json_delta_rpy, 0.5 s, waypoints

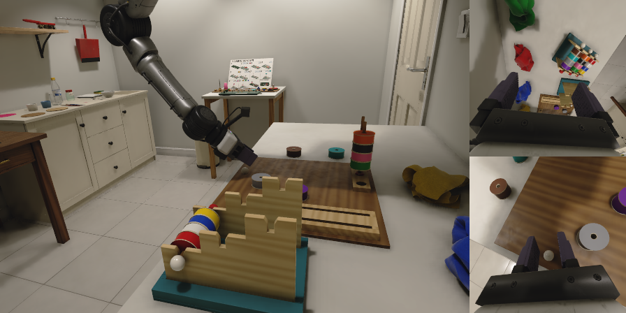R -97 -219 63, -37 66 -65, 87 49 0, 34. L 607 135 402, 0 0 -100, 0 -100 0, 94. Base. Camera 654 6 356, -88 -31 -35, -32 95 -6

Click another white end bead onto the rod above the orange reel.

{"right": {"position": {"x": -0.4, "y": -9.5, "z": -4.2}, "rotation": {"roll": 0.5, "pitch": 0.6, "yaw": 0.2}}, "left": {"position": {"x": -0.2, "y": 0.7, "z": 0.0}}}
